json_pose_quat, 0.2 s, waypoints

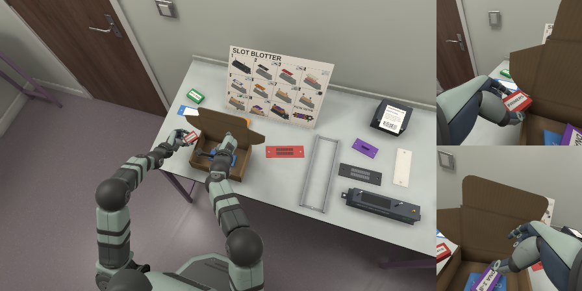R 624 60 187, 32 48 -82, 92 -37 14, 37, tips 12 5 105, 13 72 105, 5 37 62, -8 34 55. L 632 216 113, 47 -61 -64, -79 -62 1, 25, tips 12 -12 104, 12 -63 105, 5 -38 53, -9 -36 46. Base. Camera 219 -181 1184, 35 23 -91, 33 -94 -11
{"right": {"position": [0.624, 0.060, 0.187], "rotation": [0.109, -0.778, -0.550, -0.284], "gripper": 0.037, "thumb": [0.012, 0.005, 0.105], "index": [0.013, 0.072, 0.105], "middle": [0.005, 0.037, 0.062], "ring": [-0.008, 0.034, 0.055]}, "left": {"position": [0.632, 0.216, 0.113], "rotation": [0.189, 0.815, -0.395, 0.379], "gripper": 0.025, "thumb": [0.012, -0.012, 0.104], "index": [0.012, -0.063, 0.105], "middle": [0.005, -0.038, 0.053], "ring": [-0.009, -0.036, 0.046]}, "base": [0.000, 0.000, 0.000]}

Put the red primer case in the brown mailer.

{"right": {"position": [0.631, 0.058, 0.286], "rotation": [0.044, -0.719, -0.633, -0.284], "gripper": 0.019, "thumb": [0.013, 0.019, 0.104], "index": [0.013, 0.062, 0.105], "middle": [0.005, 0.036, 0.062]}, "left": {"position": [0.630, 0.123, 0.115], "rotation": [0.209, 0.793, -0.438, 0.367], "gripper": 0.009, "thumb": [0.013, -0.021, 0.104], "index": [0.013, -0.054, 0.103], "middle": [0.005, -0.038, 0.052], "ring": [-0.009, -0.035, 0.047]}}
